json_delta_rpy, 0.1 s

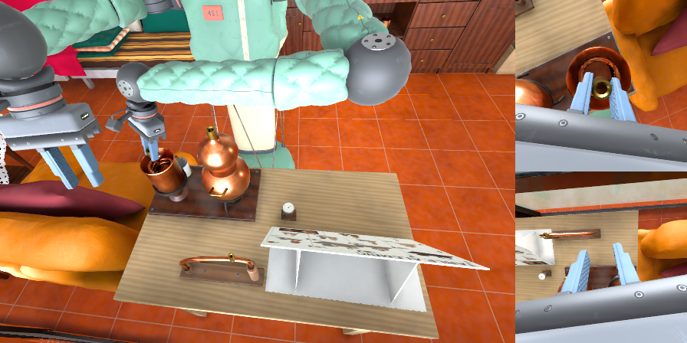R 801 -180 442, 34 3 -94, 9 -100 0, 34. L 578 -214 244, 23 -20 -95, -66 -75 0, 24. Camera 1022 148 762, -58 -8 -81, -3 100 -8

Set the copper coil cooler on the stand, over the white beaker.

{"left": {"position": {"x": 0.1, "y": -0.5, "z": -2.6}, "grip": 0.12}}
